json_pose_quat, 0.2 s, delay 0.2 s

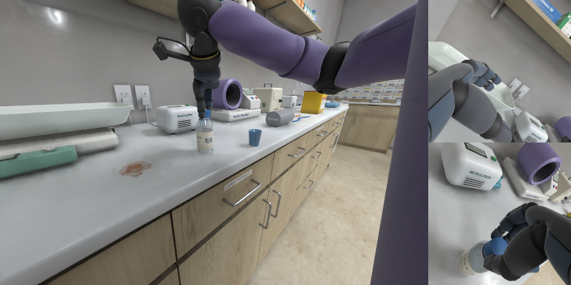R 545 -310 118, 0 0 -100, 64 -77 0, 23, tips 18 19 105, 26 58 106, 7 58 106. L 475 25 263, 43 -89 -14, -90 -43 -8, 83, tips 17 11 104, 26 -92 107, 7 -92 107. Camera 235 -64 171, 69 -64 -34, -68 -74 0
{"right": {"position": [0.545, -0.310, 0.118], "rotation": [0.002, 0.940, 0.341, -0.002], "gripper": 0.023, "thumb": [0.018, 0.019, 0.105], "index": [0.026, 0.058, 0.106], "middle": [0.007, 0.058, 0.106]}, "left": {"position": [0.475, 0.025, 0.263], "rotation": [0.325, 0.625, -0.425, 0.568], "gripper": 0.083, "thumb": [0.017, 0.011, 0.104], "index": [0.026, -0.092, 0.107], "middle": [0.007, -0.092, 0.107]}}

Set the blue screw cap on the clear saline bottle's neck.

{"right": {"position": [0.544, -0.310, 0.119], "rotation": [-0.002, 0.893, 0.450, -0.004], "gripper": 0.040, "thumb": [0.017, 0.011, 0.105], "index": [0.026, 0.068, 0.106], "middle": [0.007, 0.069, 0.106]}, "left": {"position": [0.494, -0.037, 0.215], "rotation": [0.349, 0.616, -0.472, 0.526]}}
